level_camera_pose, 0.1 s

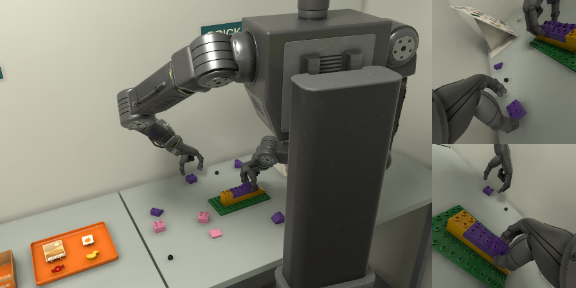R 87 770 1172, -1 100 0, -45 0 90, 26, tips 12 19 104, 19 57 105, 6 57 105, -8 35 47, -18 34 43. L -114 769 1279, 0 100 0, -82 0 -57, 55, tips 12 -6 104, 20 -73 105, 6 -73 105, -8 -34 55, -18 -33 50. Base. Camera 817, -2 46 89, 100 3 0
R522693543499600500455500590026t500500500i500500500m500500500r500500500l500500500 L471692570500600500418500443055t500500500i500500500m500500500r500500500l500500500 B500500500

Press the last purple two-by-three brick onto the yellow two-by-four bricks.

R522693543499600500455500590011t503530489i498484495m499486495
